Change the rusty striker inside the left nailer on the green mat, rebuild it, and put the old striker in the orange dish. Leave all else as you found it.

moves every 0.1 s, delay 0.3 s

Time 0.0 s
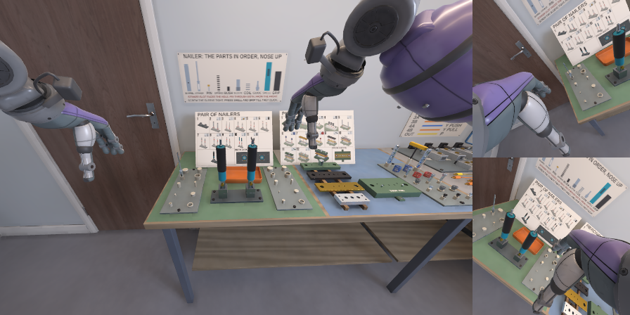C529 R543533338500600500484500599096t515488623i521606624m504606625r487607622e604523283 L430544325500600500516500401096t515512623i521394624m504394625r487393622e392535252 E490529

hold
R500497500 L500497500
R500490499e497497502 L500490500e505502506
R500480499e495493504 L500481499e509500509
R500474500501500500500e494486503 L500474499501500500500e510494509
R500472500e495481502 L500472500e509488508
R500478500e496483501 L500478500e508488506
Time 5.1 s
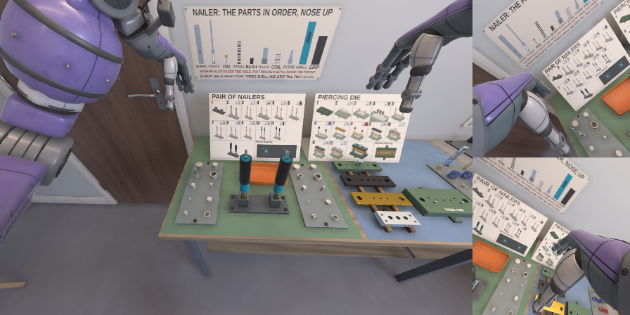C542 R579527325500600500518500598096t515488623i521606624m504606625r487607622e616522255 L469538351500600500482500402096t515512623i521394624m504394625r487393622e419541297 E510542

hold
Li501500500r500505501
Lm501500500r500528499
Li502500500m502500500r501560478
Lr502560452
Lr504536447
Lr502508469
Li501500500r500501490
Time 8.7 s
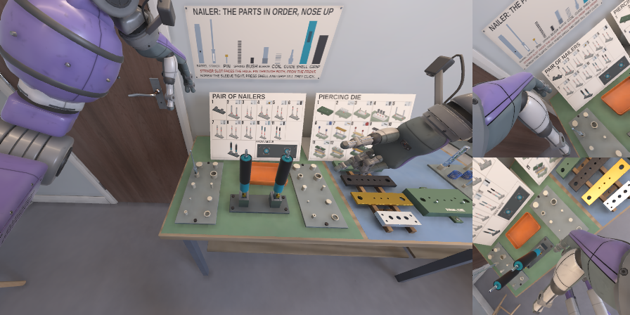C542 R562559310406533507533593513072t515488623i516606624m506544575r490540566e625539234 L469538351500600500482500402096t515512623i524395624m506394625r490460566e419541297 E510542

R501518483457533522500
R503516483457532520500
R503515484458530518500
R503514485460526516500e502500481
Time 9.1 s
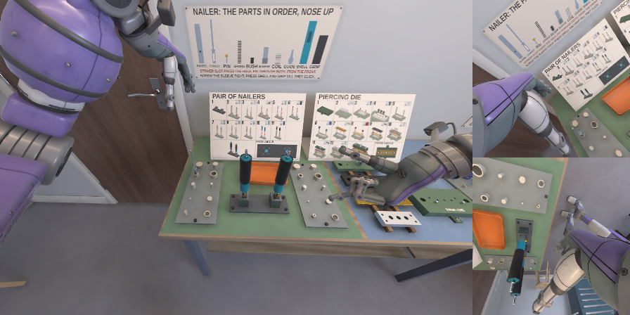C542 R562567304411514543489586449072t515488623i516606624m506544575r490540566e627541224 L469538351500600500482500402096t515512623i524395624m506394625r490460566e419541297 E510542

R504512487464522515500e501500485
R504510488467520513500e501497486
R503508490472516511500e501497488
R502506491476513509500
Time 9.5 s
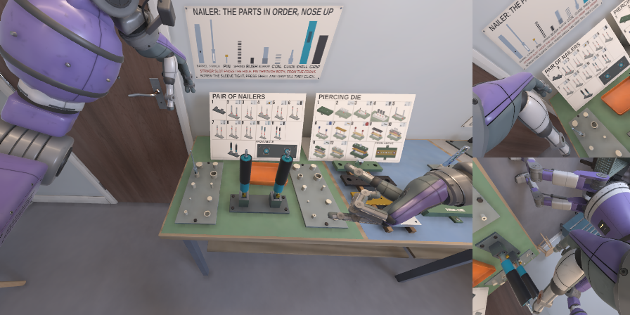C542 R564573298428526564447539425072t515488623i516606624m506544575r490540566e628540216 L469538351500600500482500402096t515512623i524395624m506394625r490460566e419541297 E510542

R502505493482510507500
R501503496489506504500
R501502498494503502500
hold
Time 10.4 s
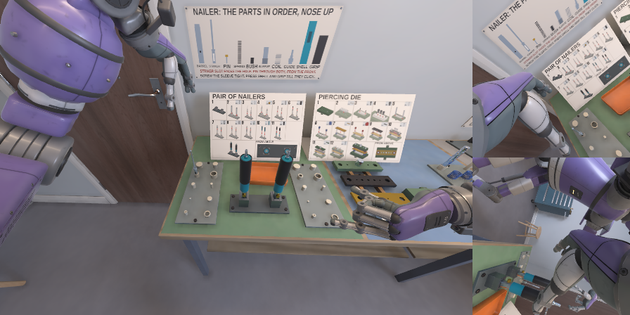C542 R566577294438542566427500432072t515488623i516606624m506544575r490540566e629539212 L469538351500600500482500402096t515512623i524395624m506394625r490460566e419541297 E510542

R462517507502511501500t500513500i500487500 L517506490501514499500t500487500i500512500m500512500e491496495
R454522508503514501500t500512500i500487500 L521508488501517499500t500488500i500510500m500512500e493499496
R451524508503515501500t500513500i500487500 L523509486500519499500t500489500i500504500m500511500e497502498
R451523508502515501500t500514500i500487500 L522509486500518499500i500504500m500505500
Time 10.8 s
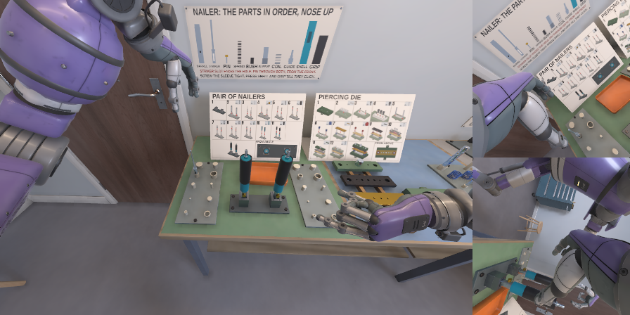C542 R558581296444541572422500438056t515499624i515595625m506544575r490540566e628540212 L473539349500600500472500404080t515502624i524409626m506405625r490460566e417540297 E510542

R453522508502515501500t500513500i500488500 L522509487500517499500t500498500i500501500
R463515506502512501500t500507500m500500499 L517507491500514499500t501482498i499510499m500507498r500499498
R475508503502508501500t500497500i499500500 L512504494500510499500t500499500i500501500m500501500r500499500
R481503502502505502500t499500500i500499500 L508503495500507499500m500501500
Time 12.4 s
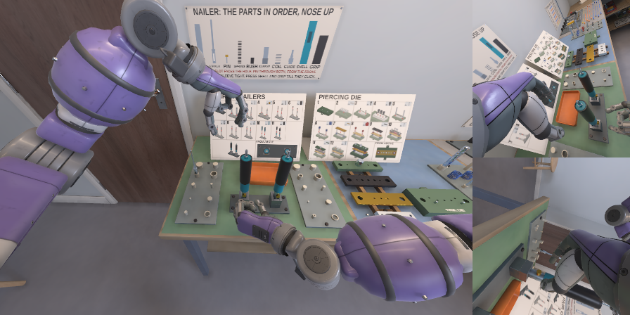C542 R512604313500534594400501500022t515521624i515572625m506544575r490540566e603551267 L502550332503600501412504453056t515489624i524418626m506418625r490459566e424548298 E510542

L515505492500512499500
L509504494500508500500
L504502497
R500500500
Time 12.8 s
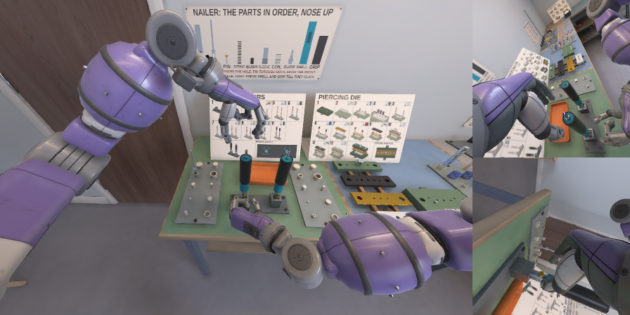C542 R511605314503534594400501503022t515521624i515572625m506544575r490540566e600553268 L510554327505600501403505474056t515489624i524418626m506418625r490459566e429551300 E510542

hold
hold
R500502506t500504499i500496499 L500505501t500495500i500505500m500505500
R500505512t501518496i501484496m500500498r500500498 L500512501t501484498i499507499m500507499r500500499
R500507518t500505499i500496499m500500499r500500499 L500522500t500497500i500502500m500501500r500501500
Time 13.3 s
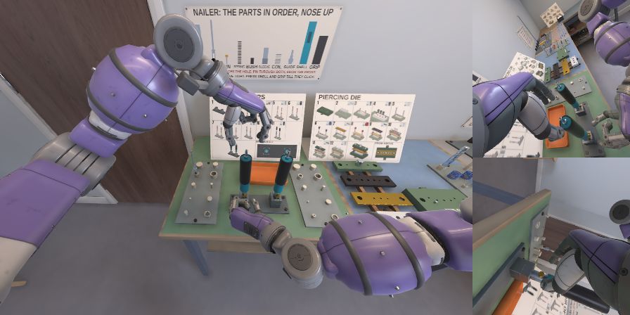C542 R511605314503534594400501503022t515521624i515572625m506544575r490540566e601553268 L511554326505600501403505477056t515489624i524418626m506418625r490459566e430551300 E510542

R500508522t502517496i502484496m500500498r500500498 L500530500t500492499i500505499m500504499
R501507520500499501500t499491502i499508502m500500501r500500501e496499504 L499535500t499505501i500499500m500500501
R501506515 L499534501
R501503508t499487503i498512503 L500526501
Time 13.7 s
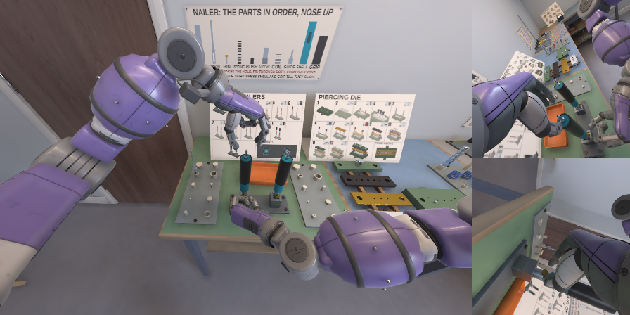C542 R511607320503534594400501503007t515532622i516563623m506544573r490540565e599554269 L511561326505600501403505477043t516480624i523423625m506422625r490460566e428556298 E510542

R500501503t500494501i499505501 L500517500
Rt501499500i500501500
R500500500t500501500 L500502500
L500500500
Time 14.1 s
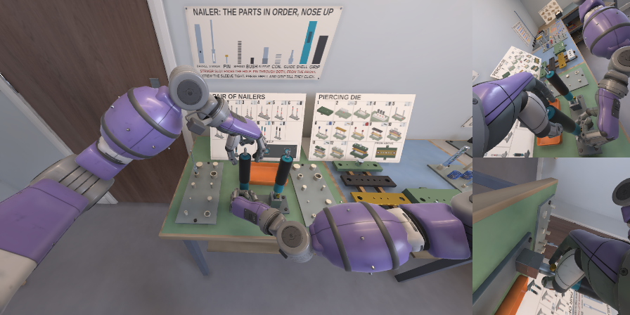C542 R511609325502534594400500502018t515524624i515570625m506544574r490540566e598553270 L511573326505600501403505477045t515483624i523423625m506423625r490460566e426561295 E510542

hold
hold
hold
Rt500503500i500499500 Lt500497500i500501500m500502500
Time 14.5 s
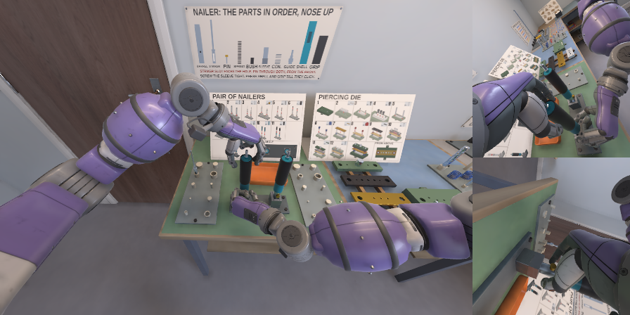C542 R511609325502534594400500502018t515524625i515570625m506544574r490540566e598553270 L511574326505600501403505477046t515483625i523422625m506423625r490460566e426562295 E510542

Rt500506500i500496500 Lt500494500i500504500m500505500
hold
Rt500505500i500496500 Lt500495500i500504500m500505500
Rt500505500i500496500 Lt500496500i500504500m500505500
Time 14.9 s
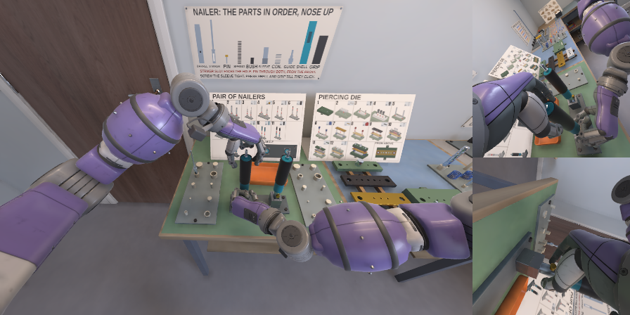C542 R511609325502534594400500502016t515525625i515570625m506544574r490540566e598553270 L511574326505600501403505477044t515482625i523423625m506424625r490460566e426562294 E510542

Rt500505500i500496500 Lt500496500i500504500m500505500
Rt500500499i500496500 Lt500495500m500505500
Rt500499499i500495500 Lt500501500i500504501m501500500
Rt501513496i501489497m500500499r500500499 Li500504500
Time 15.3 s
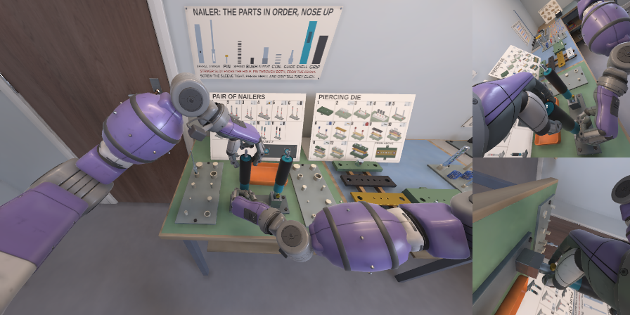C542 R511609325502534594400500502009t515530625i516565625m506544574r490540566e598553270 L511574326505600501403505477032t515477625i523428625m506430626r490460566e426562295 E510542

Rt503527491i504478491m500500497r500500497 Lt500501499i500505500m500500499
Rt504538484i506469484 Lt501485497i500504499m500507498r500499499
Rt504535484m500500497r500500497 Lt503473493i499508498m499512496r500500497
Ri505469484m500500497r500500497 Lt502478495i499505498m500509497
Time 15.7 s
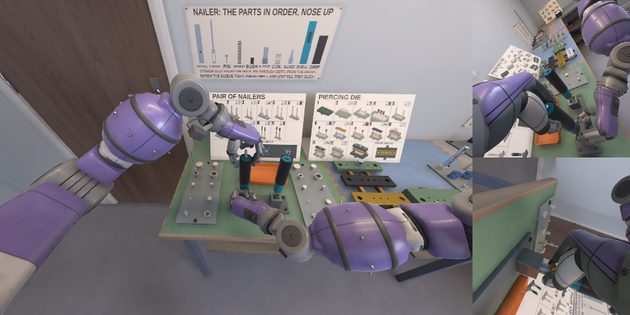C542 R511609325502534594400500502006t515531624i515562626m506544574r490540565e598553270 L511574326505600501403505477032t515478625i523432626m507431626r490460566e426562294 E510542

R499501498t504534484m500500497 L500498500t501479494i499508497m499510496r500500497
R499502498m500500497r500500497 L500495500t502476493i499511497m500512496r500500497
R499502498 L501493500t502473491i498513497m500514495r500500497
R499503498t505534484m500500497r500501497 L501492500500500499500t503469489i498514496m500516494r500500497
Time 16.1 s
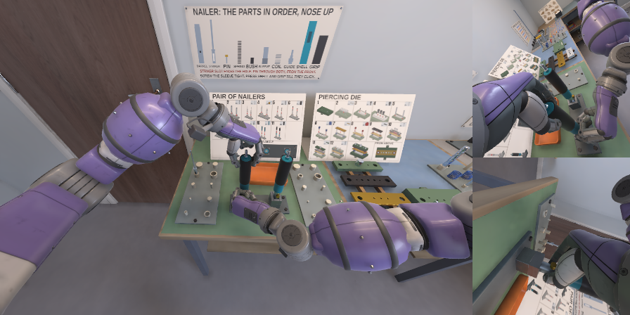C542 R511609326502534594400500502004t515534624i516561625m506544570r490540561e598553270 L511574326505600501403505477027t515474624i524432625m506432625r490460563e426562294 E510542

L500490500t503466487i498516495m499517493r500499497
L500490500t503465485m499518492
Rm500500497r500501498 Lr500499497
L500499499r500499498
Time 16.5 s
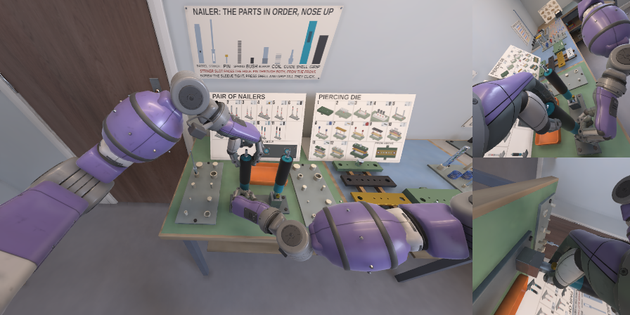C542 R511609326502533594400500503003t513534624i516561625m506544566r490541558e598554270 L511573326505600501403505477027t516474625i524432625m507432626r490460560e426561295 E510542

hold
hold
Lt504466486r500499499
hold
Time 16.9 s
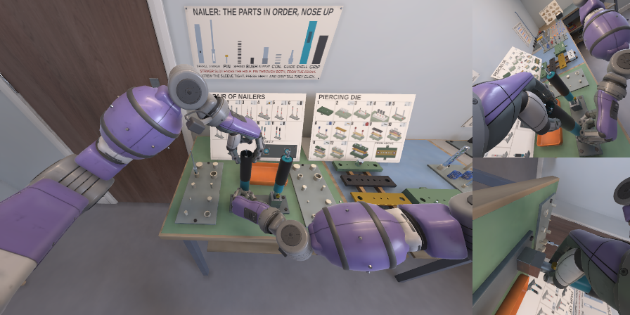C542 R511610326502533594400500503003t514534624i516561625m507544563r490542556e598554270 L511571326505600501403505477026t515473624i525432625m506432625r490458557e427560295 E510542

Rt504520493i503482493m500501500 L500498500t503471490i497514496m499515494
R499500496t500502500i500498500m500501500 L500492500t502475492i497512497m499513495
Rt500499500i500501500m500499500 L500481500t502477493i497510497m500512495
R499499497t500499500i500501500m500499500 L500467500t502479494
Rt500499499i500502499 L500456500t502480494i499509497m500511496
Rt500499499 L500449499t502481495i499508498m500510497
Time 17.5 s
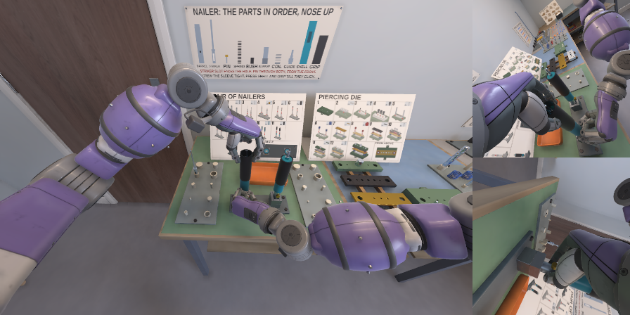C542 R511610326502534594400500502006t514532625i516562625m507545563r490542556e598554270 L511569326505600501403505477027t515474624i524432625m506432625r490457556e427558296 E510542

Rt501493499i500508500m500500503r500499503 L500447500i499507498m500509497
Rt501492500m500500506r500499505 L500450500t501482495
Ri499505501m500500509r500499505 L497459503
R500500501t501498500i499500500m500500506r500499506 L492474507i499507498
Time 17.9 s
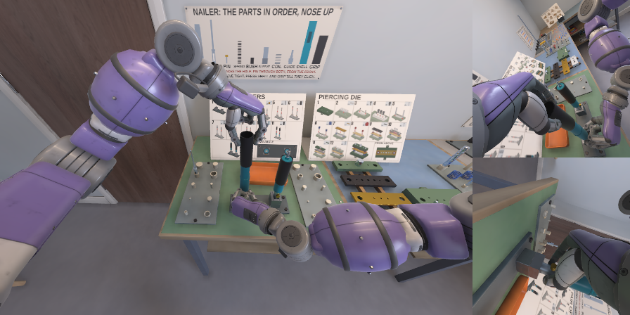C542 R511609325502534594400500502010t514529624i516564625m507544563r490542556e598553270 L511550326505600501403505477027t515475624i524432625m506432625r490457556e432547302 E510542

Rm500500505r500499505 L485493514t501483495
Rt500501500i500499500r500499504 L480513520t501483496
L475527524
R500500500r500500501 L473534526
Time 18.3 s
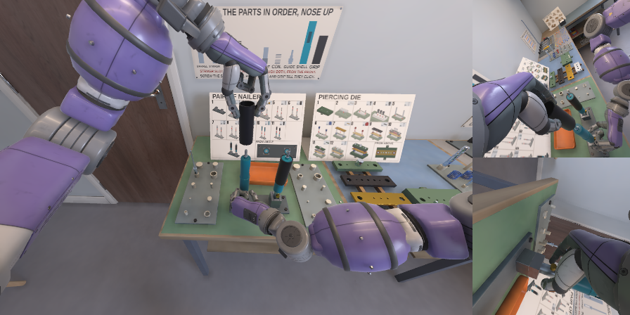C542 R511609325502534594400500502019t515523624i515570625m507543572r490540563e598554270 L509536328505600501403505477027t515475624i524432625m506432626r490457556e433540304 E510542

Rt500501500 L471536527
L471537528
L471538528
L472537527
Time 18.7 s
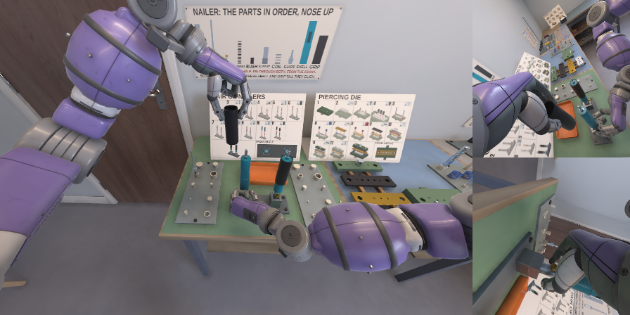C542 R511609325502534594400500502018t515523624i515570625m507543573r490540565e598553270 L499547338505600501403505477027t515475625i524432625m506432625r490457556e426547300 E510542

L471538528
L471537528
L471537528
L471537527
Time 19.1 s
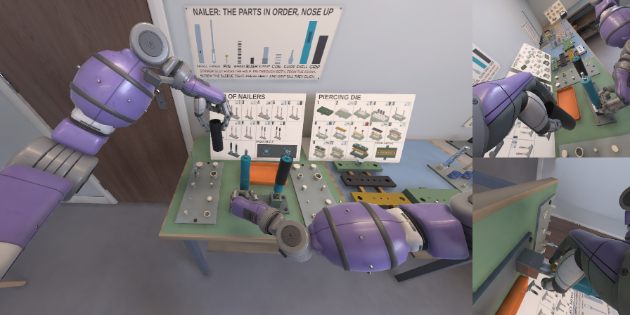C542 R511609325502534594400500502018t515524624i515570625m507543573r490540566e598553270 L487562350506600501403506477027t515475625i524432625m506432625r490457556e422553296 E510542

L471538527
L471537528
L473538526
L478537521
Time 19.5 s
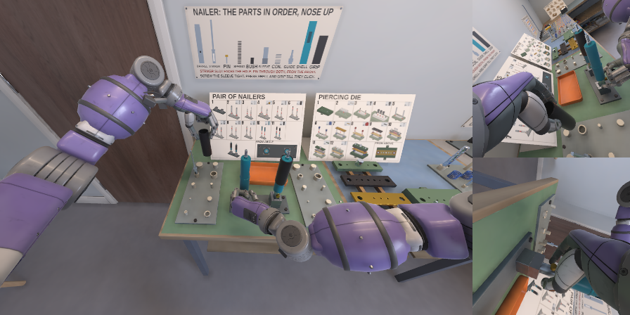C542 R511609325502534594400500502018t515524624i515570625m507543573r490540566e598553270 L475578362506600501403506477027t515475625i524432625m506432625r490457556e422556295 E510542

L485532515
L493524508
L499514502
L500506500
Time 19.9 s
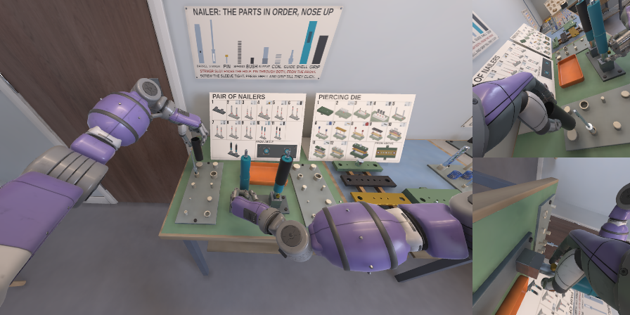C542 R511609325502534594400500502018t515524624i515570625m507543573r490540566e598553270 L464594371506600501403506477027t515475625i524432625m506432625r490457556e428556298 E510542

hold
hold
hold
L500501500
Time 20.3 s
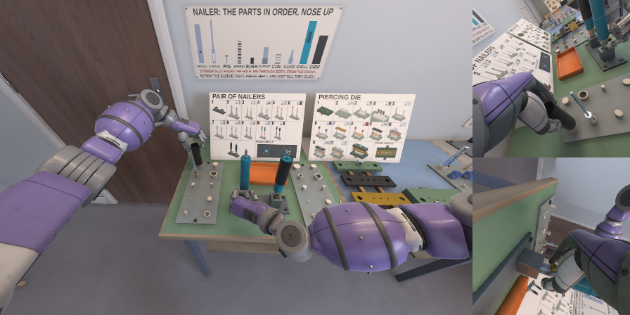C542 R511609325502534594400500502018t515524624i515570625m507543573r490540566e598553270 L463599373505600501403505477027t515475625i524432625m506432625r490457556e429557298 E510542

L500501500501500501500
L501501500502500501500
L501501500
L501502500502500500500
L500505500
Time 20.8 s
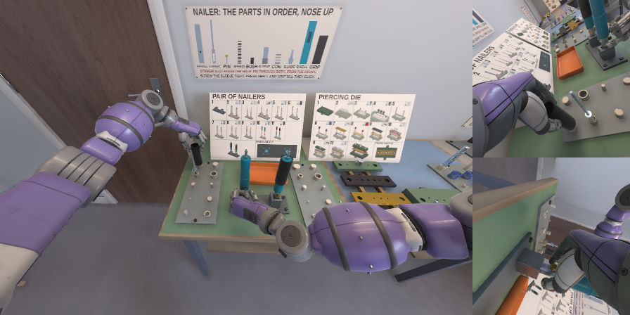C542 R511609325502534594400500502018t515524624i515570625m507543573r490540566e598553270 L464599373504600502403505477027t515475625i524432625m506432625r490457556e428557297 E510542

L500508500501500500500
L500510500501500500500e498502498
L500511500
L500510500
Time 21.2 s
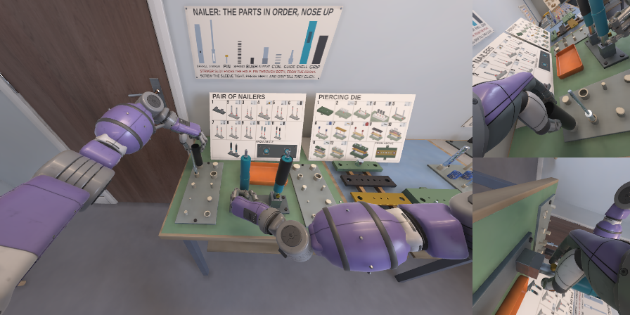C542 R511609325502534594400500502018t515524624i515570625m507543573r490540566e598553270 L464601373504600504403505477027t515475625i524432625m506432625r490457556e428559297 E510542

L501509500
L500505500
hold
hold
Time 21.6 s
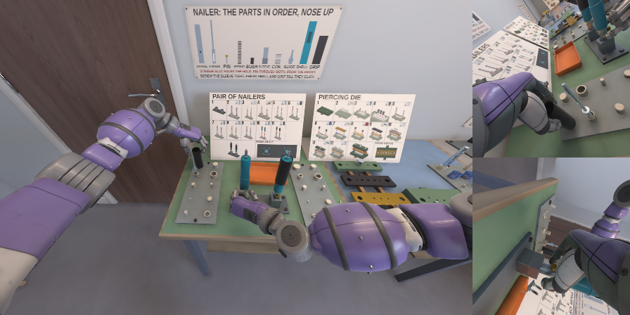C542 R511609325502534594400500502018t515524624i515570625m507543573r490540566e598554270 L464605373504600505403505477027t515475625i524432625m506432625r490457556e428560296 E510542

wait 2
L500500500t501487497i499504499m500508497
L500499500t500496499i500502500m500503499
Lt500501500i500499500m500499500
L500497500t500501500i500499500m500499500
L500492500t500501500i500498500m500498500
L500485500t500502500i500497500m500498500
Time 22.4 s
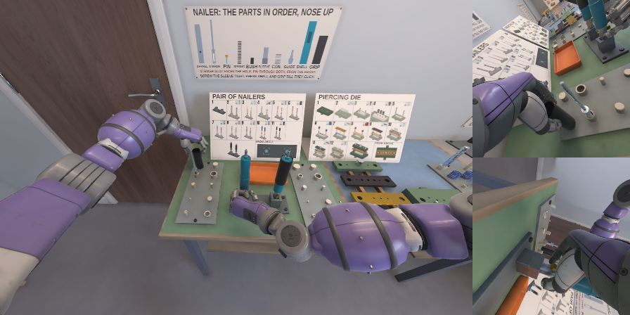C542 R511609325502534594400500502018t515524624i515570625m507543573r490540566e598554270 L464606373504600505403505477028t515475625i524432625m507432626r490457556e428560296 E510542

L502473498t500505500i500495500m500494500r500501502
L506463495m500496500r500501505
L514458487t500503500i500498500r500501505
L522462479499500500500r500501506
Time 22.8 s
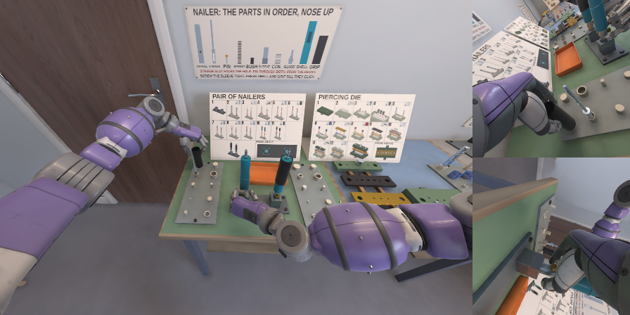C542 R511609325502534594400500502018t515524624i515570625m507543573r490540566e598554270 L464601373504600505403505477034t515478625i524429625m507429626r490457556e426558296 E510542

L529467472t500499500r500501505
L533471469498500500500r500501504e490499495
L534473467r500501503
L534472467
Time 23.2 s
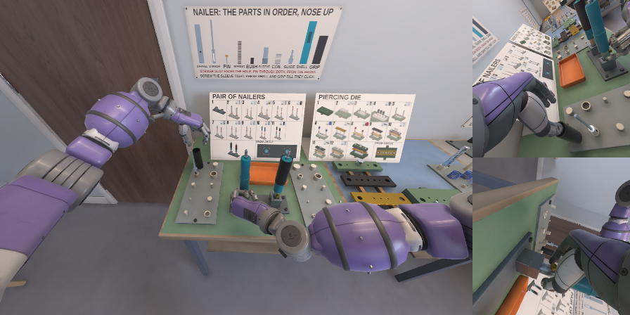C542 R511609325502534594400500502018t515524624i515570625m507543573r490540566e598554270 L469587368504600505403505477041t515481625i524426625m507426626r490459561e423557295 E510542

L534473467499500499500r500500501
L534473468498500499500
L534473468
L535473468
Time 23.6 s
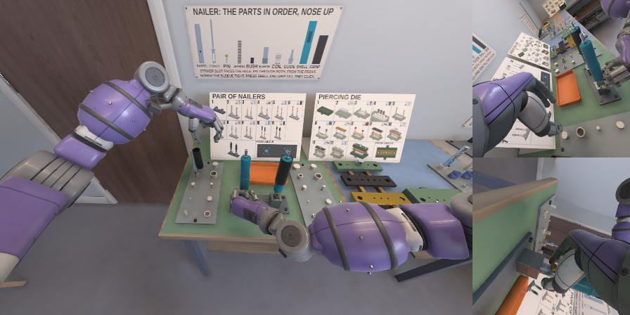C542 R511609325502534594400500502018t515524624i515570625m507543573r490540566e598553270 L485573352503600504403504477040t515481625i524426625m507426626r490460566e420556294 E510542

L533474468499501499500
L533475469
L529483472498500499500
L524494477
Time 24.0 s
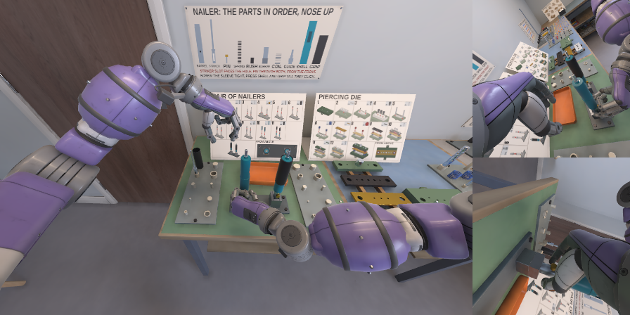C542 R511609325502534594400500502018t515524624i515570625m507543573r490540566e598553270 L497563341504600503403504477040t515481625i524426625m507426626r490460566e423554296 E510542

L516513484
L509528492
L504537496
L501535499
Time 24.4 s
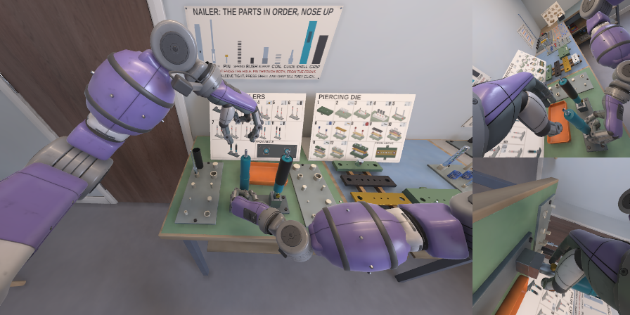C542 R511609325502534594400500502018t515524624i515570625m507543573r490540566e598553270 L509556329505600501403505477040t515481625i524426625m507426626r490460566e429552299 E510542

L500527500
L500519500
L500510500
hold
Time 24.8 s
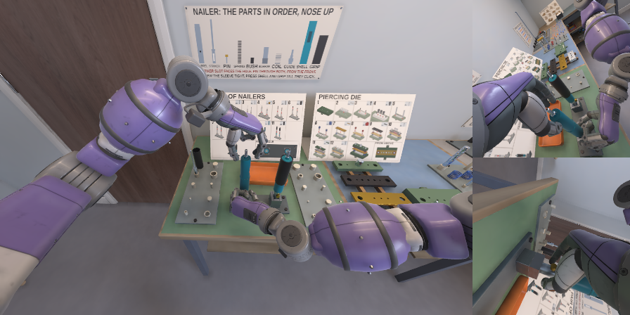C542 R511609325502534594400500502018t515524624i515570625m507543573r490540566e598553270 L512570326505600501403505477040t515481625i524426625m507426626r490460566e427561295 E510542

hold
hold
Rt500504500i500495500 Lt500494499i500505500m500506499
hold
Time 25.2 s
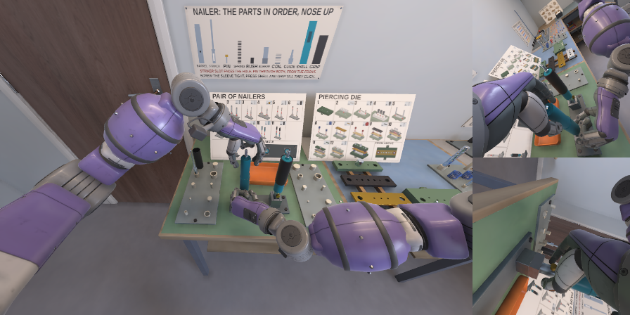C542 R511609325502534594400500502018t515524624i515570625m507543573r490540566e598553270 L512574326505600501403505477040t515481625i524426625m507426626r490460566e427562294 E510542

Rt500504500i500495500 Lt500495500m500506500
Rt500504500i500495500 Lt500497500i500504500m500505500
Ri500495500 Lt500497500i500504500m500504500
Rt500503500i500494500 Lt500496500i500504500m500505500
Rt500499500i501494500 Lt500496500i500505500m500505500
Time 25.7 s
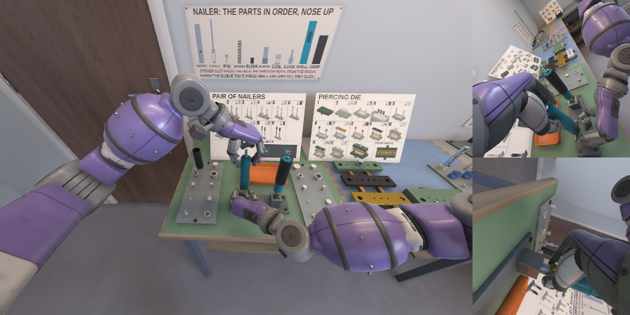C542 R511609325502534594400500502010t515528624i515564626m507543574r490540566e598553270 L512574326505600501403505477028t515475624i524431625m507433625r490460566e427562294 E510542

Rt501511497i502488496m500500499r500500499 Lt500501500i500504500m499500500
Rt502524491i504476489m500500497r500500497 Li500505500m500499500
Rt504535485i506468483 Lt501491498i499502499m500504498
Rm500500497r500500497 Lt502477494i499507497m500511496r500500497
